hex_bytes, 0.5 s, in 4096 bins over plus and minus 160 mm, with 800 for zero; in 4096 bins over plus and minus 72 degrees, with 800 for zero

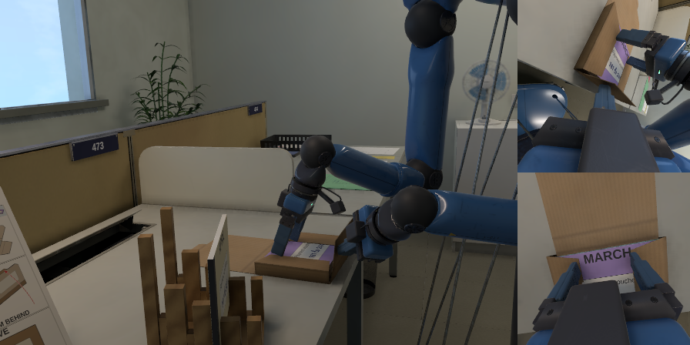R 48 383 1076, -32 94 13, 38 1 92, 94. L 164 358 945, -38 57 73, 2 -78 62, 0. Base. Camera 1176, -1 20 98, 100 4 0

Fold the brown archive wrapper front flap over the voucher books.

8008008008008008000008967A791A800800800FFF800800800
